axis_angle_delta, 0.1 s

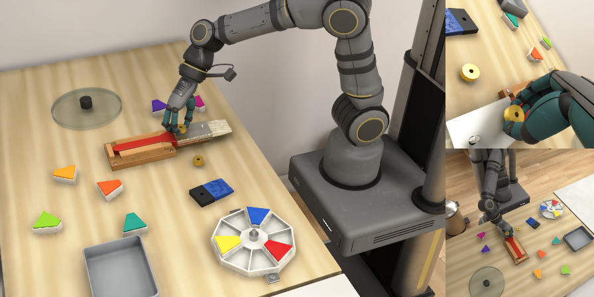R 433 -151 48, -1 0 -100, 89 45 -1, 18, tips 11 25 104, 18 56 105, 3 56 104. Base. Camera 716 878 843, -27 -73 -63, -94 35 0

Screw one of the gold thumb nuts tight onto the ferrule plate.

position: -0.1 0.2 0.0; rotation: 0.00 0.00 -1.00 29.5; gripper: 0.3; thumb: 0.4 1.2 -0.3; index: -0.1 -1.0 -0.3; middle: 0.0 -0.4 -0.1
base: 0.0 0.0 0.0
